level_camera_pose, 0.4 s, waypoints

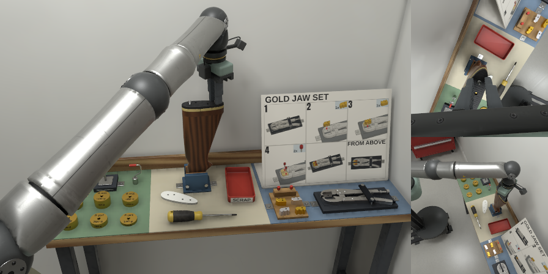R 24 510 1078, 3 100 5, 59 2 -81, 18. Camera 821, -1 51 86, 100 1 0
R506627519503600505559502419018

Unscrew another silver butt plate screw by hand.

R506628519503600505566502425015
